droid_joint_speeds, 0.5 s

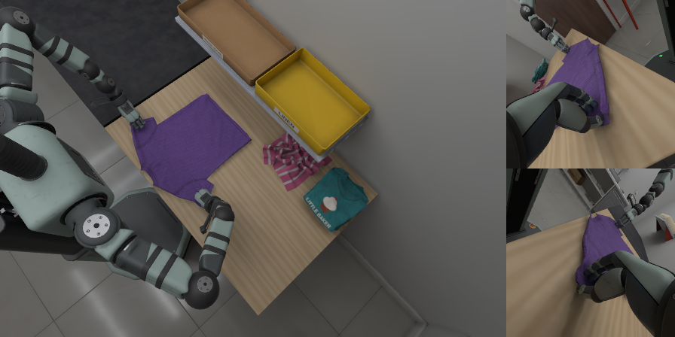R joints 78 76 76 115 45 -19 -144, 332 -244 833, 0 4 -100, -3 100 4, 18, tips 13 24 104, 17 56 106, 3 55 105, -10 55 102. L joints 118 56 15 122 6 -13 -125, 331 209 834, 0 -3 -100, -7 100 -3, 16, tips 13 -26 104, 18 -55 105, 4 -54 105, -10 -55 102. Torso joints 758. Base. Camera 269 -510 1963, 26 20 -95, 74 -67 6

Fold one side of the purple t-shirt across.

[0.01, 0.02, 0.00, -0.01, 0.01, -0.02, -0.02, 0.79, 0.000, 0.000, 0.000, 0.001, -0.002, -0.001, 0.000, 0.000, 0.000, 0.000, 0.000, 0.000, 0.01, 0.01, -0.01, 0.00, 0.00, 0.00, -0.01, 0.74, 0.000, 0.002, 0.001, 0.000, 0.002, 0.000, 0.000, 0.000, 0.000, 0.000, 0.000, 0.000, 0.000, 0.000, 0.000, 0.000]
